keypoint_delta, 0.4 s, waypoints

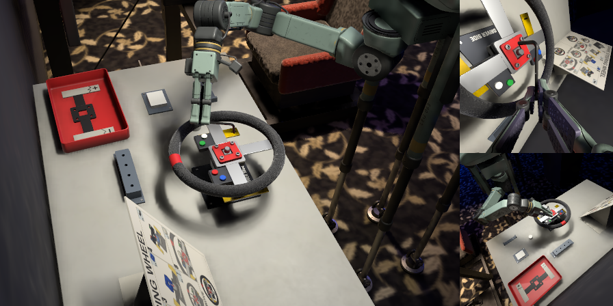R -38 807 905, -7 66 -75, -12 -75 -65, 4. Base. Camera 1844, 3 71 70, 100 -4 0

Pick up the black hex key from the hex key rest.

R497532470523463466529465478 B501500500
